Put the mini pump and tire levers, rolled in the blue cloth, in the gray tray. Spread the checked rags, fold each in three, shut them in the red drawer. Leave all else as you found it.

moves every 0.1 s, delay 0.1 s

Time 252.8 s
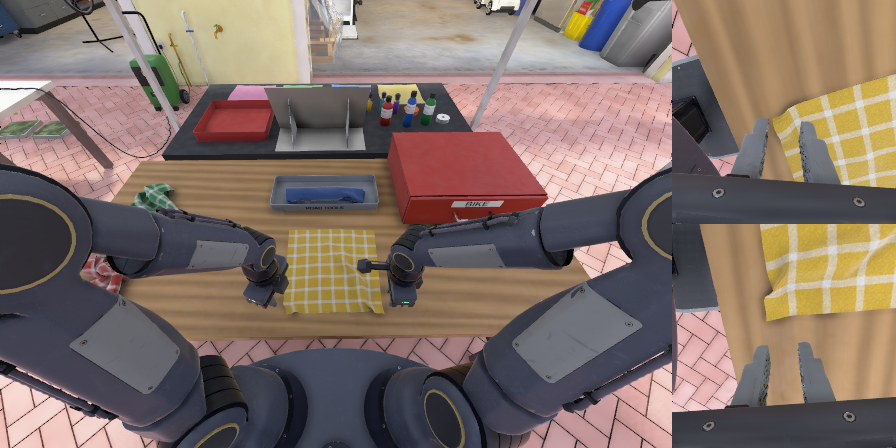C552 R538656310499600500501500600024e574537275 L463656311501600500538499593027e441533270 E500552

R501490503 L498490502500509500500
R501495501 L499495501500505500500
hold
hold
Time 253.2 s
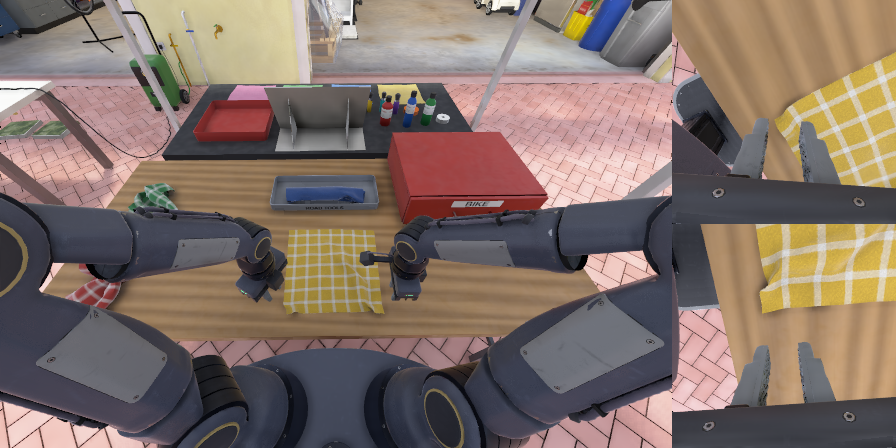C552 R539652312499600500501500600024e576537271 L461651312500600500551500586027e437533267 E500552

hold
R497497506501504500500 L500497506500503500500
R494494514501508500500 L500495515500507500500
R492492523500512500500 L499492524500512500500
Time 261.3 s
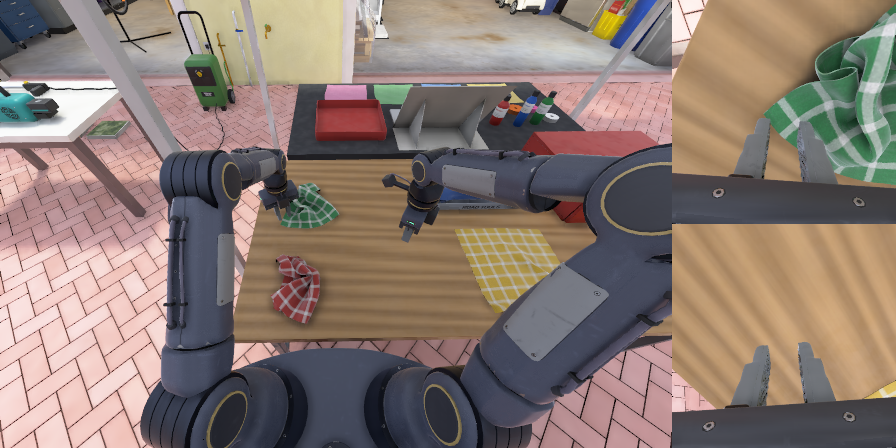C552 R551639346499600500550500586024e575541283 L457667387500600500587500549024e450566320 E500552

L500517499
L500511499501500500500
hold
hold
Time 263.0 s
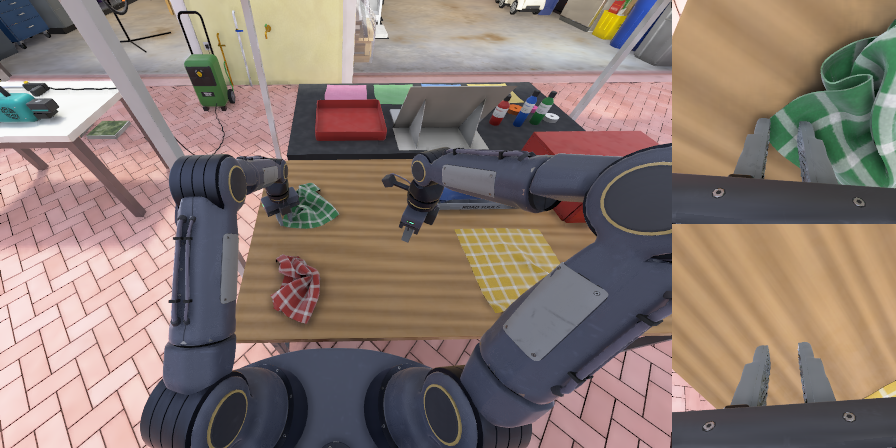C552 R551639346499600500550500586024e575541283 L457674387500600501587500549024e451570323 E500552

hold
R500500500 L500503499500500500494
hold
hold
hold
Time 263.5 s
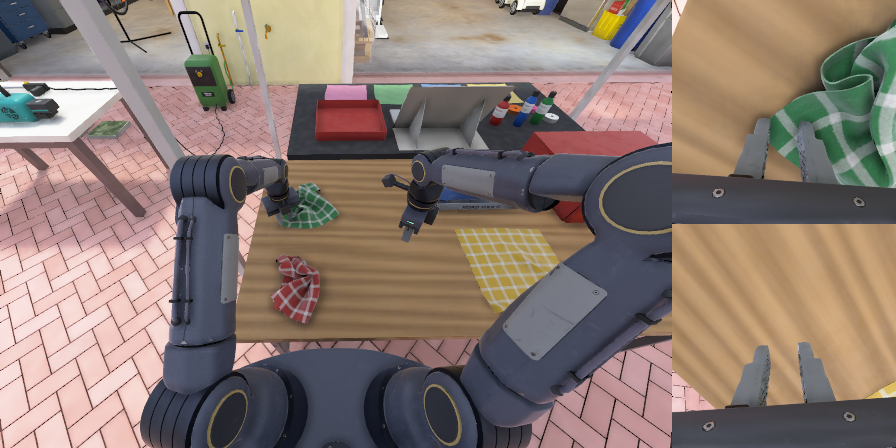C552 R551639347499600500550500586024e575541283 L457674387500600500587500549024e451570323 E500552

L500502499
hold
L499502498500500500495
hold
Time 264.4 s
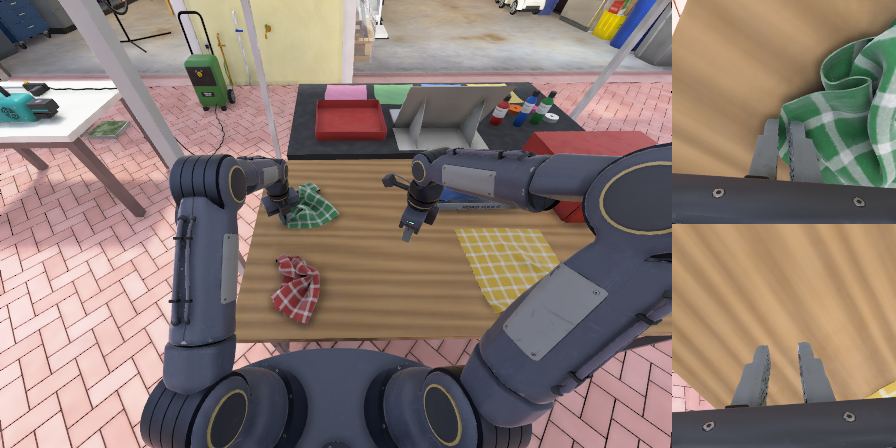C552 R551639347499600500550500586024e575541283 L457674387500600501587500549009e451570323 E500552

hold
L500502498499500500497
hold
L499503499500500500506
hold
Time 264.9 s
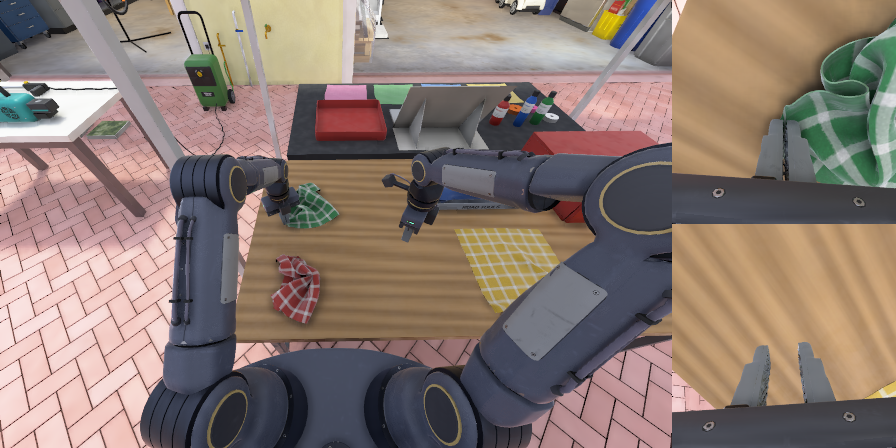C552 R551639347499600500550500586024e575541283 L458674387500600500587500549002e451570323 E500552

hold
hold
hold
L500502498500500500495
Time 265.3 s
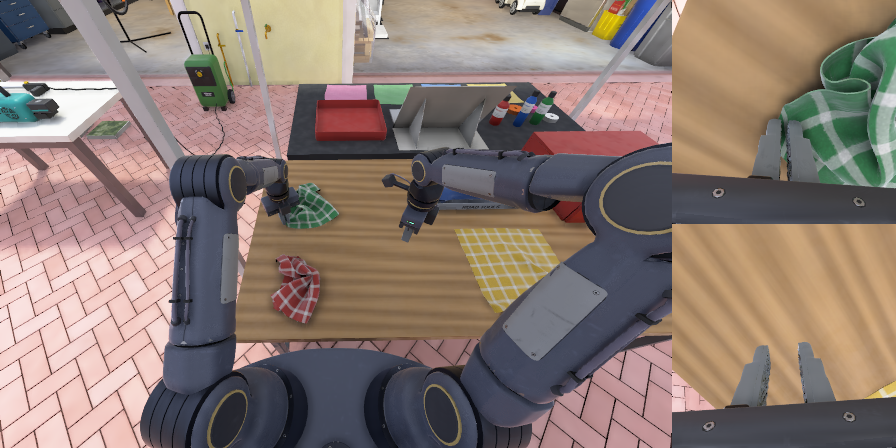C552 R551639347499600500550500586024e575541283 L457674387500600501587500549005e451570323 E500552

hold
hold
L499503498
hold
hold
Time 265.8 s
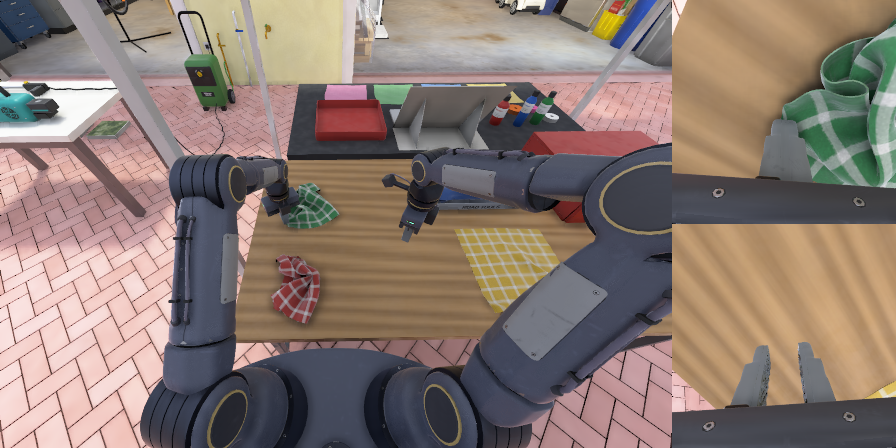C552 R551639347499600500550500586024e575541283 L457674387500600501587500549000e451570323 E500552

hold
hold
L500502498
hold
hold
L499503498
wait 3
L500498499
L499496498499500500500
L499492498
L499488498
L500486499
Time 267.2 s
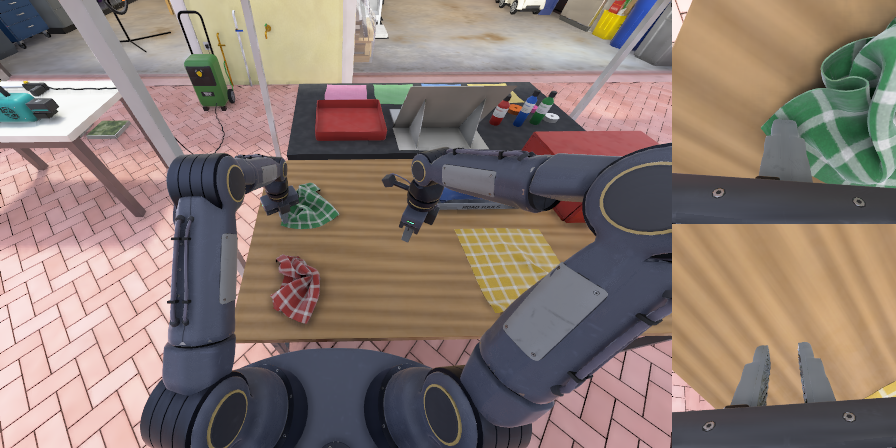C552 R551639346500600500550500586024e575541283 L457672386500600500587500549000e451569322 E500552

L500491499
hold
hold
L500498500500496500510
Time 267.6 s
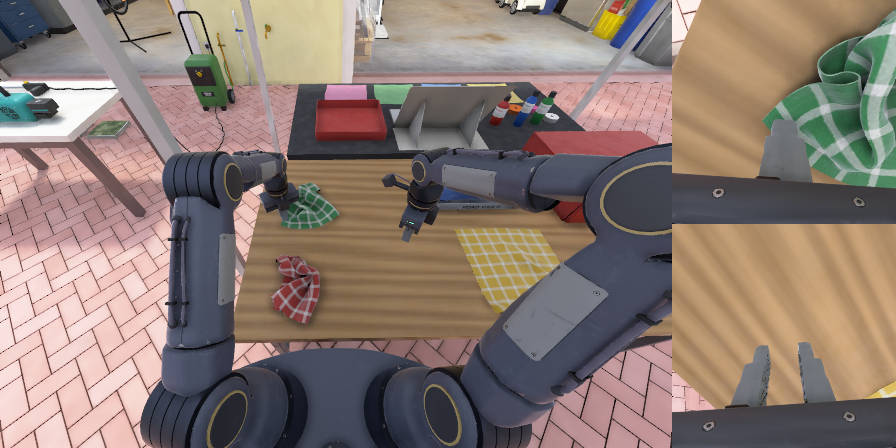C552 R551639346499600500550500586024e575541283 L457669387500600500587500549000e451567321 E500552

L500496500500492500512
L500494501500488500500
L500493501500485500519
L500494501500484500500
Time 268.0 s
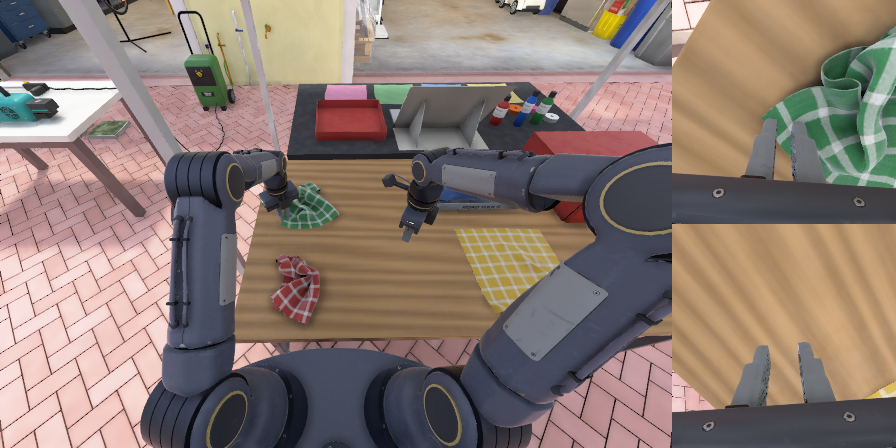C552 R551639346499600500550500586024e575541283 L457668387500600500582500557012e451567321 E500552

L500495502500484500508
L500496502500483500500
L500497502500483500503
L500498501500483500500
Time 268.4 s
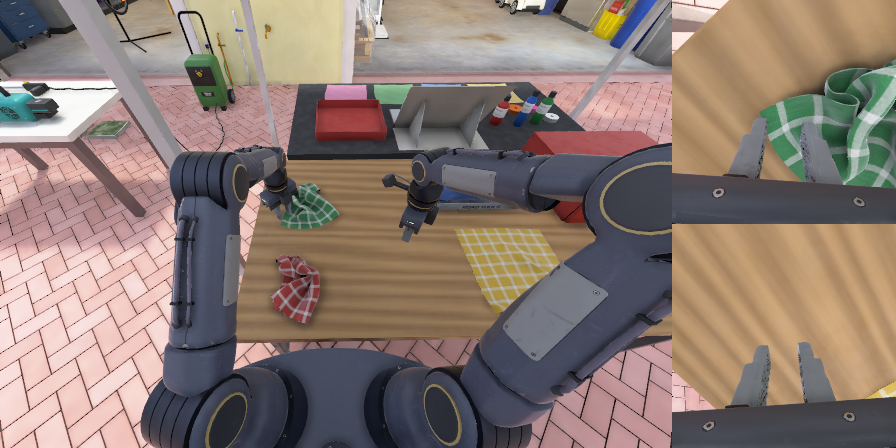C552 R551639346500600500550500586024e575541283 L457665388500600500564500577032e453567320 E500552

L500500502500484500500
L500501502501484500500
L500502502501483500504
L500502502500483500500
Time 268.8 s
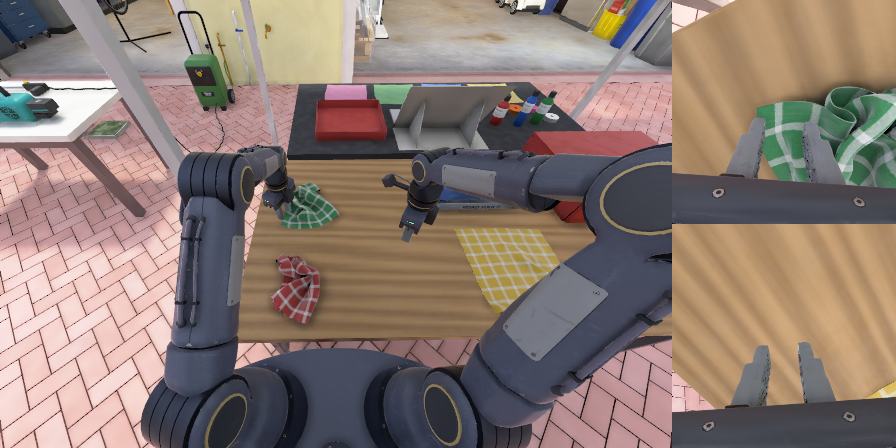C552 R551639346499600500550500586024e575541283 L458666389500600500544500590036e455568321 E500552

L500503502500484500500
L499504501500484500500
L499505501500485500500
L500508500500490500500
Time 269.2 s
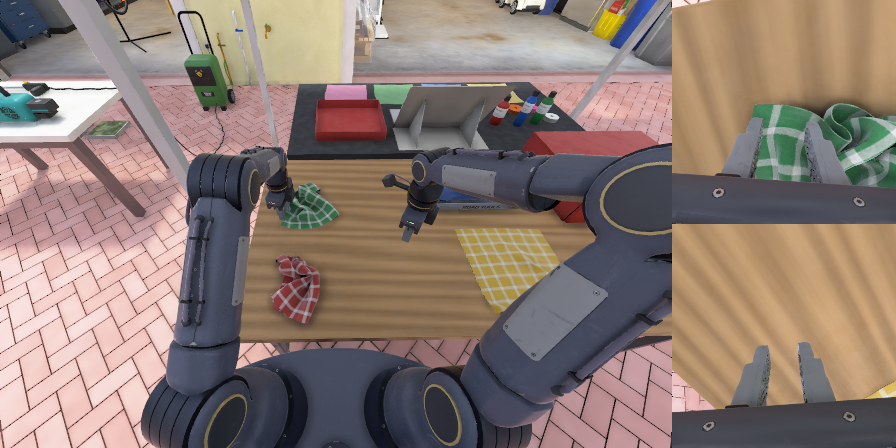C552 R551639346499600500550500586024e575541283 L457667390500600500522500598036e457569322 E500552

L500512499500496500503
L499513499
L499511499
L500506499
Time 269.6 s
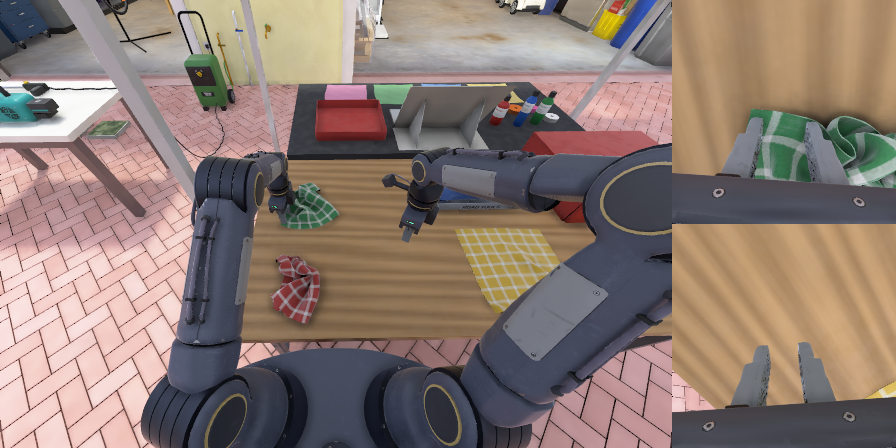C552 R551639346499600500550500586024e575541283 L457672390500600500516500599036e458572323 E500552

hold
hold
L500499499500500500497
hold
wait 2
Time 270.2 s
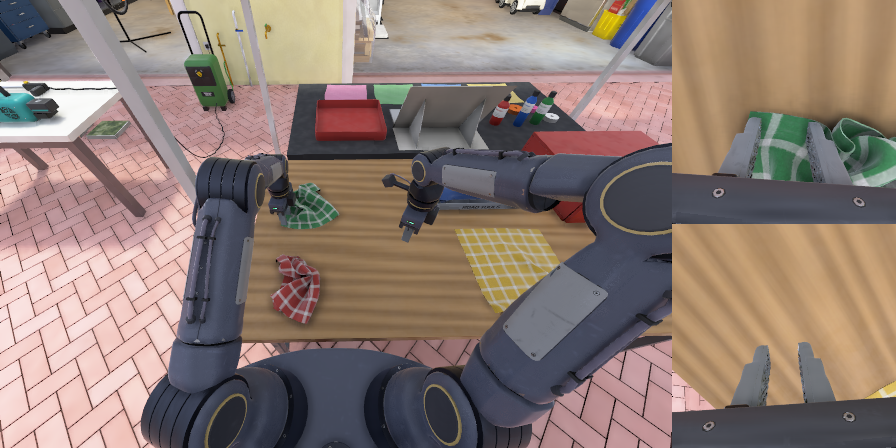C552 R551639346499600500550500586024e575541283 L458673390500600500516500599039e458573324 E500552

L499500500
L499501500
L500502499
L500503499
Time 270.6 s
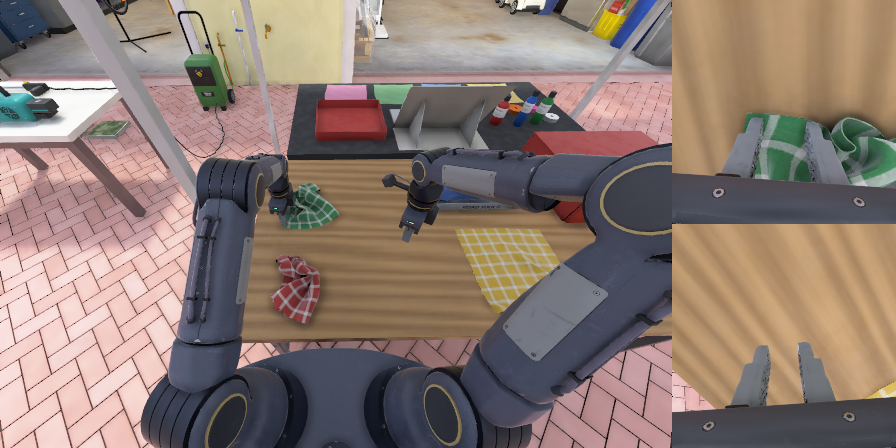C552 R551639346499600500550500586024e575541283 L457674391500600500516500599036e458573324 E500552

hold
L500503498500500500503
L500503498500500500497
L500502499
hold
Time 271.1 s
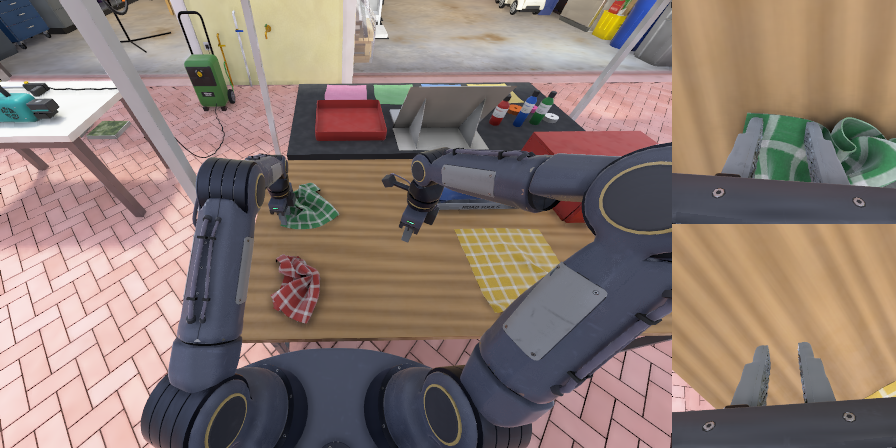C552 R551639347499600500550500586024e575541283 L457674391500600500516500599036e458573324 E500552

hold
L500502498
hold
L500502498500500500496
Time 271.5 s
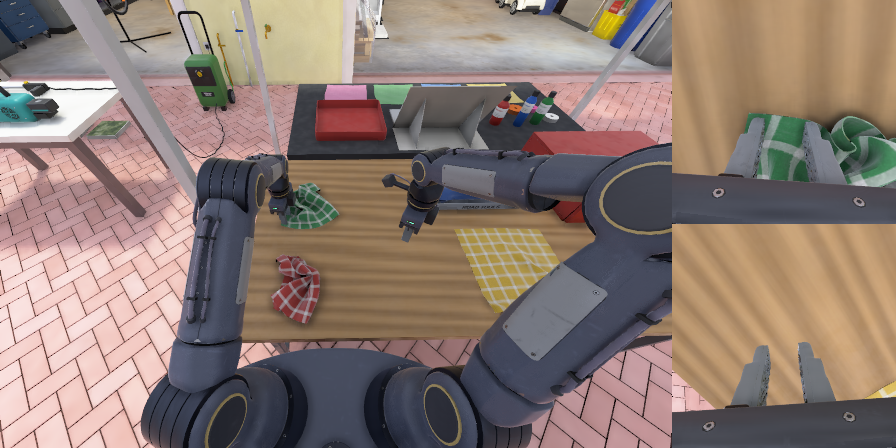C552 R551639347499600500550500586024e575541283 L457674391500600500516500599033e458573324 E500552

hold
hold
hold
L500502498500500500496
hold
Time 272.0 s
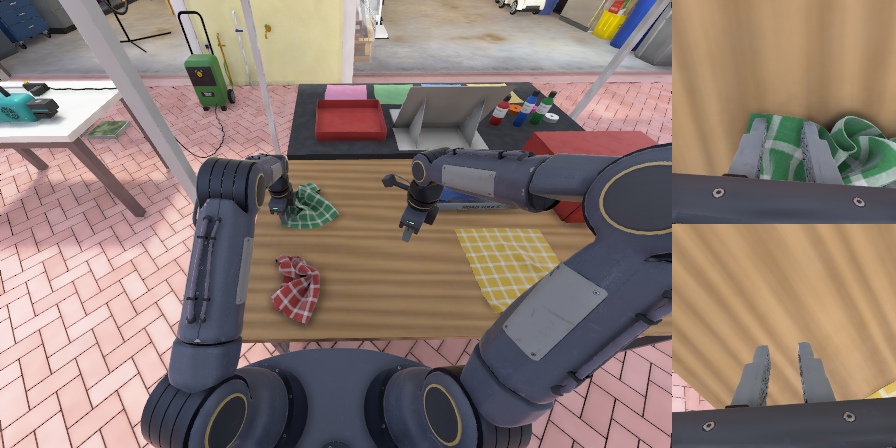C552 R551639347499600500550500586024e575541283 L457674391500600500516500599026e458573324 E500552

hold
hold
L500503499500500500496
hold
L500502498
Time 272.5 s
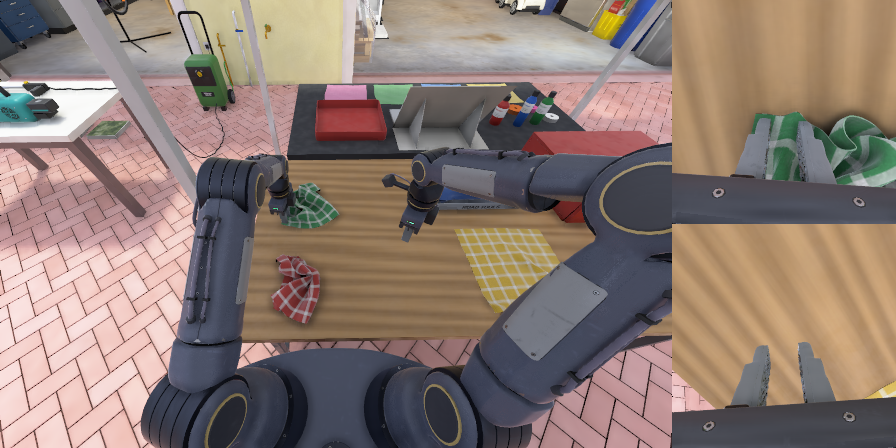C552 R551639347499600500550500586024e575541283 L457674391500600500516500599022e458573324 E500552

hold
L500502499500500500496
hold
hold
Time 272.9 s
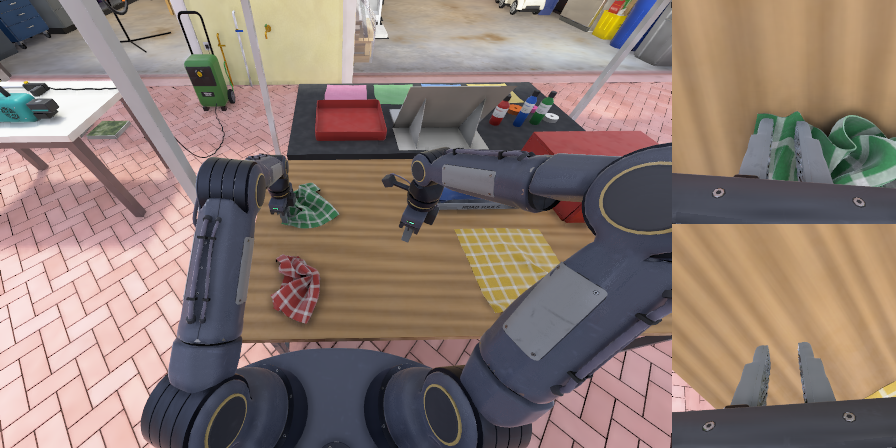C552 R551639347499600500550500586024e575541283 L458674391500600500516500599018e458573324 E500552

hold
L499502498500500500495
hold
hold
hold
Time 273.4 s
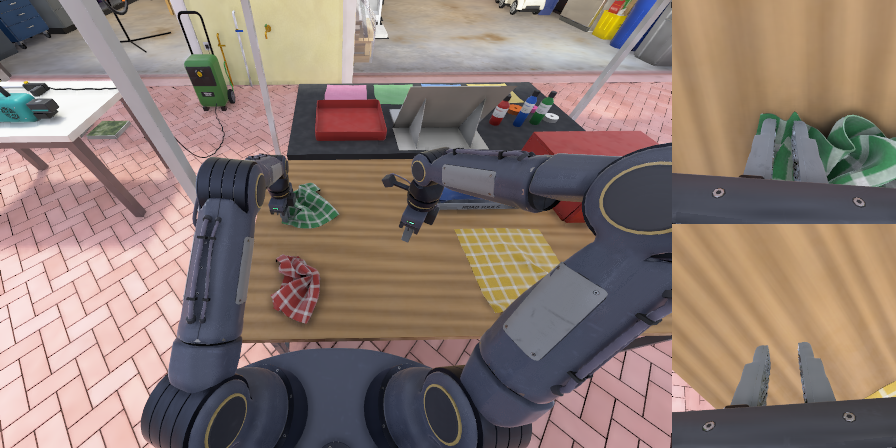C552 R551639347499600500550500586024e575541283 L457674391500600500516500599014e458573324 E500552

L500502499500500500497
hold
hold
hold
L499502498500500500497
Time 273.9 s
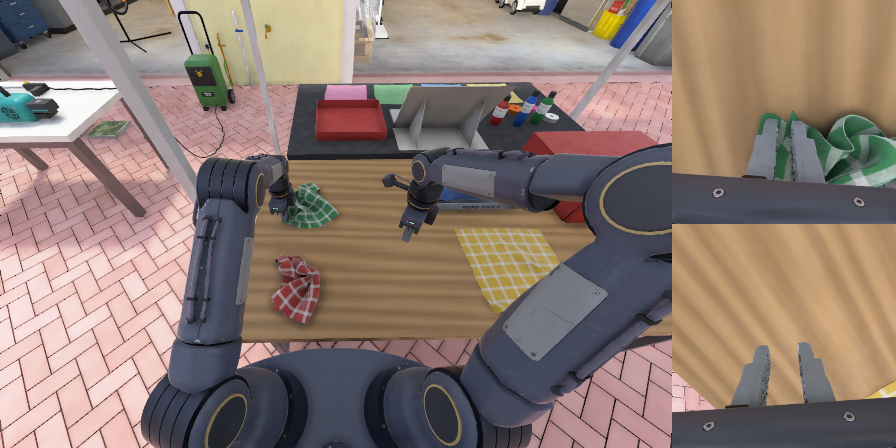C552 R551639347499600500550500586024e575541283 L458674391500600500516500599011e458573324 E500552

hold
hold
hold
L500503498499500500497
hold
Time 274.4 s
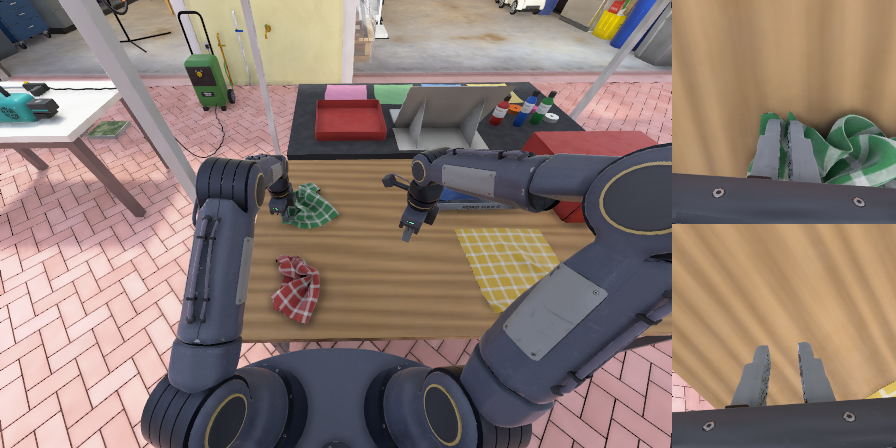C552 R551639346499600500550500586024e575541283 L457674391500600501516499599007e458573324 E500552

L499502498500500500505
L499502498500500500500
hold
hold
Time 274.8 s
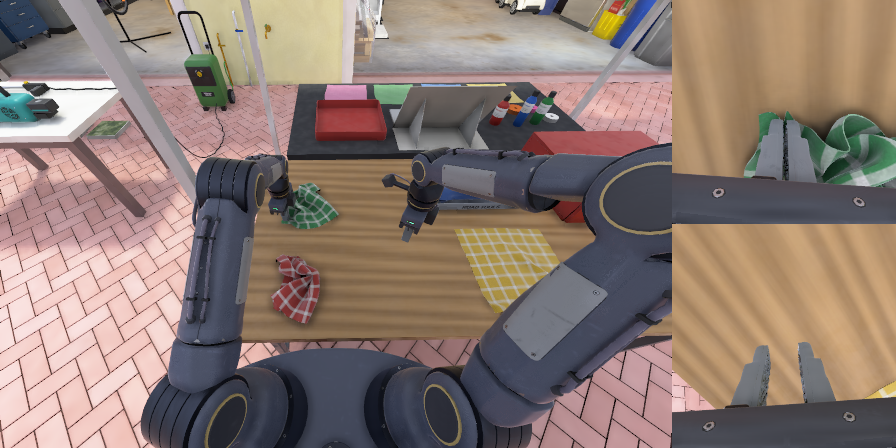C552 R551639346499600500550500586024e575541283 L457674391500600501516499599002e458573324 E500552

L500503498500500500495
hold
L500502498
hold
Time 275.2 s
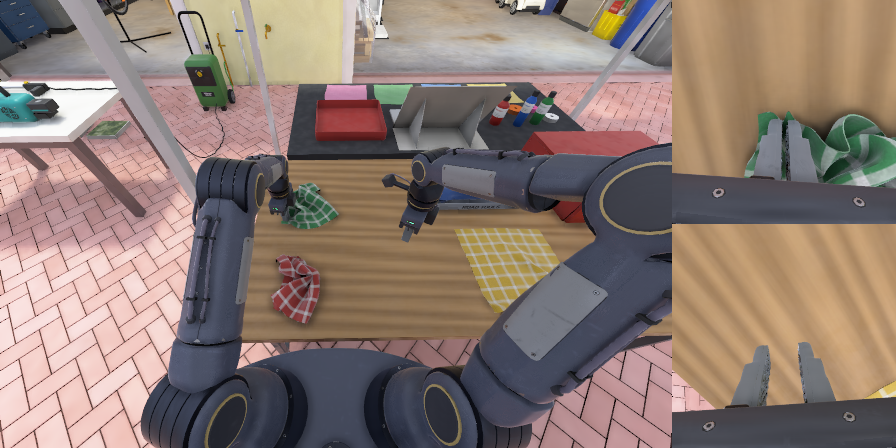C552 R551639347499600500550500586024e575541283 L458674391500600501516499599003e458573324 E500552

hold
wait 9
L500494498499500500500
L502483498
L503470498
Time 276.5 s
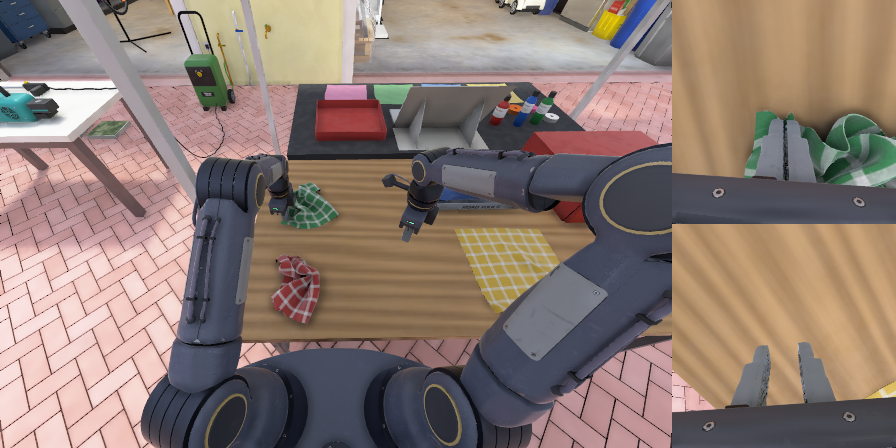C552 R551639346499600500550500586024e575541283 L458673390500600500516500599000e458572324 E500552

L504464498
L503475498
hold
hold
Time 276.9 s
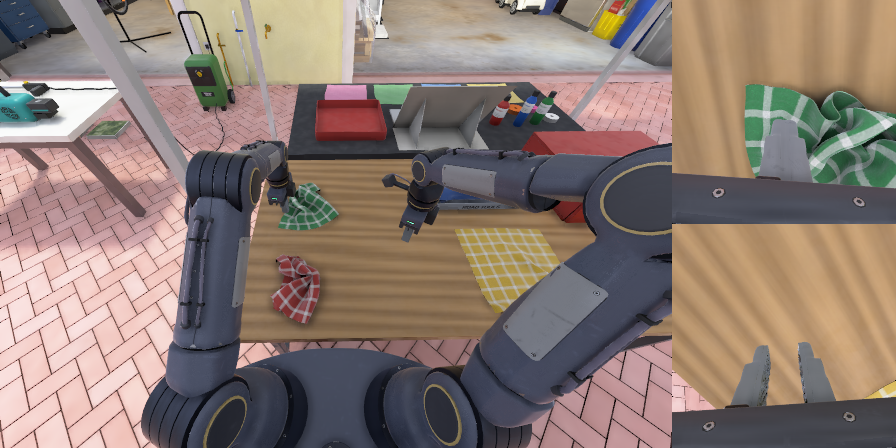C552 R551639346499600500550500586024e575541283 L459661390500600500516500599000e459567320 E500552

L500499499
hold
hold
hold
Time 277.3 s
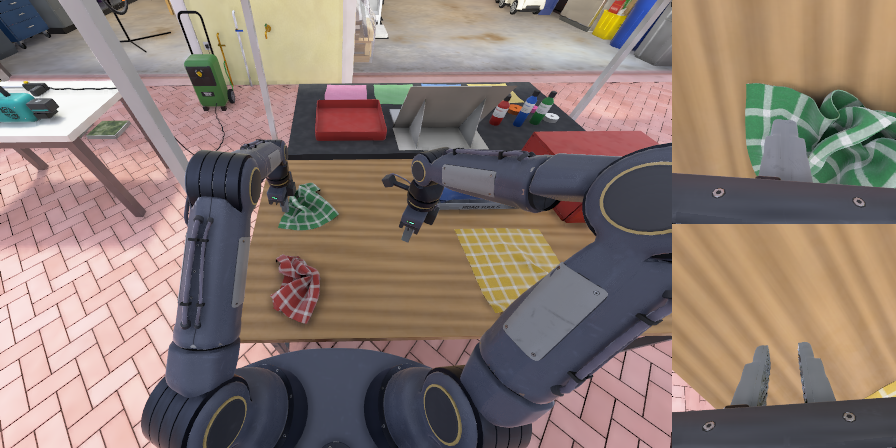C552 R551639346499600500550500586024e575541283 L459661390500600500516500599000e459567320 E500552

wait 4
L500500498500504500510
L500500497500509500508
L501499495500514500500
L501499495500517500511
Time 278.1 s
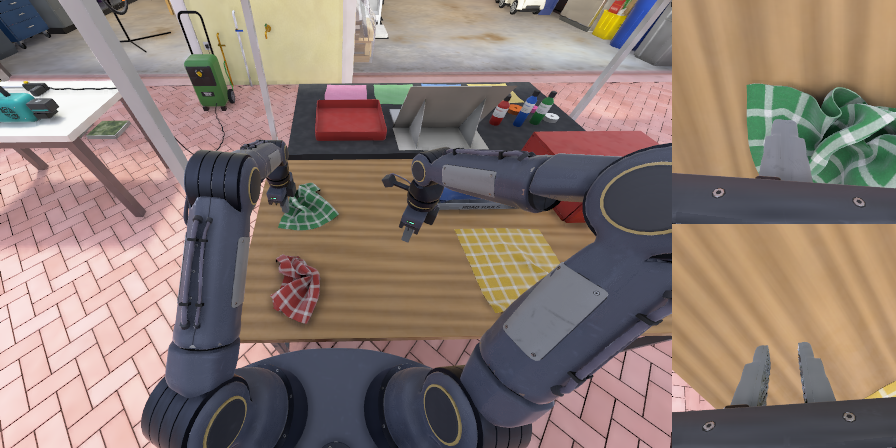C552 R551639346499600500550500586024e575541283 L459662389500600500522500598000e458566320 E500552

L501500494500519500500
L501501494500519500509
L501500495501518500500
L501500495500519500505
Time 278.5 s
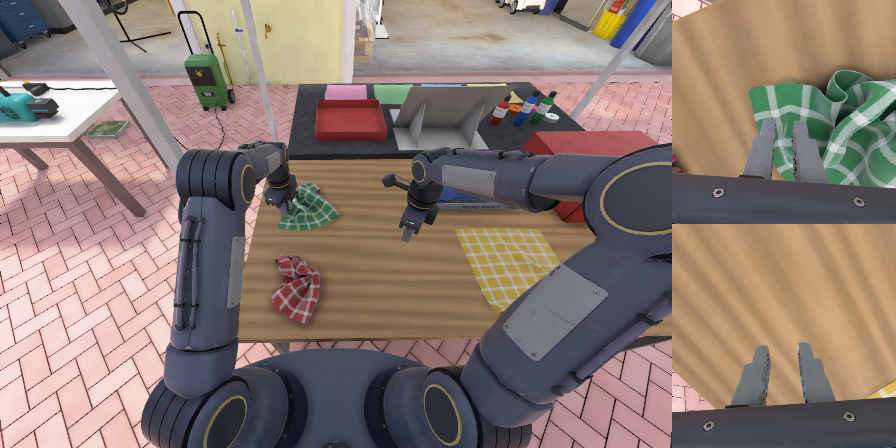C552 R551639346499600500550500586024e575541283 L460662388500600500546501589016e457565319 E500552

L501500495500519500500
L501501495500519500504
L501500495500519500500
L501501495500518499505
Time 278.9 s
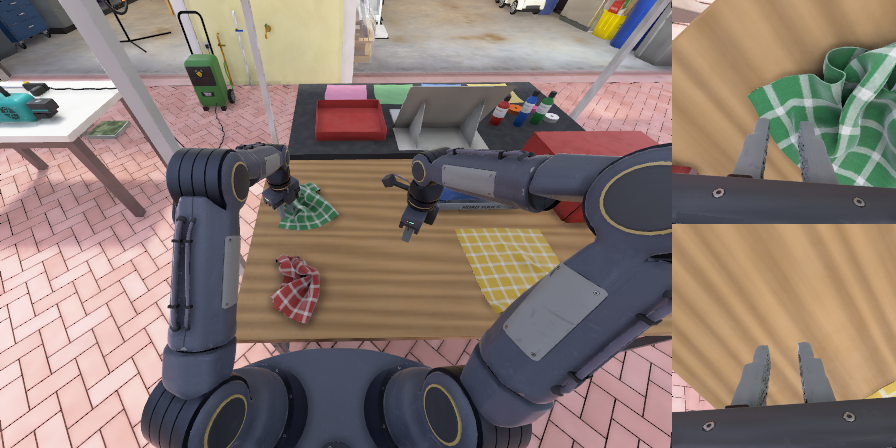C552 R551639346499600500550500586024e575541283 L460662386500600500568500573025e454564318 E500552

L501501496500518500500
L500501496500519500504
L501501496500519500500
L500501495500519500504
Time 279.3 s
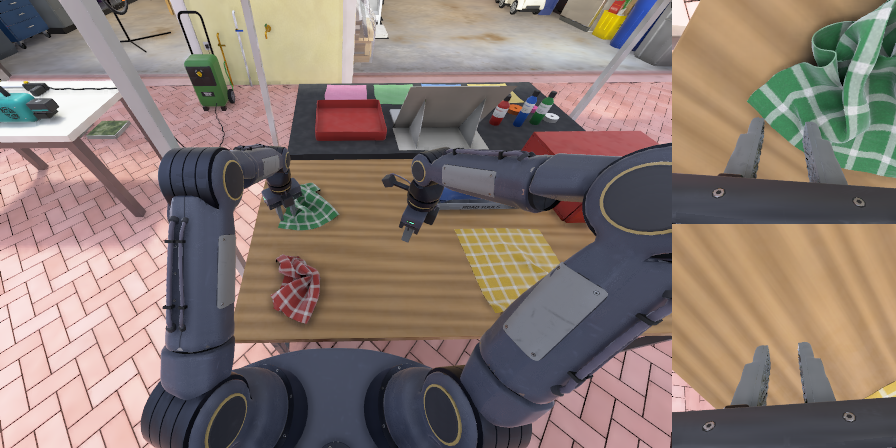C552 R551639346499600500550500586024e575541283 L461663384500600500585500553034e452563318 E500552

L501502496500519500500
L500502497500519500503
L500502497500519500500
L500502496500518500500
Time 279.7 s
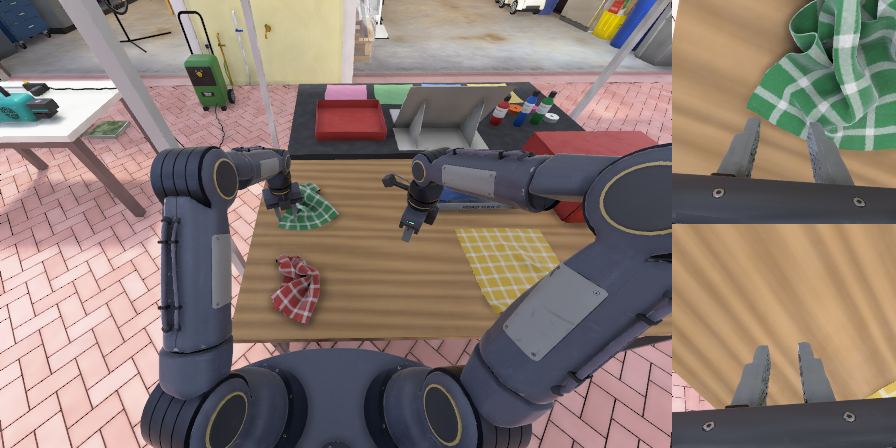C552 R551639346499600500550500586024e575541283 L461664383500600500596500527041e450563318 E500552

L500504496500519499500
L499505497500519500500
L499507497500519500500
L500509498500518500500
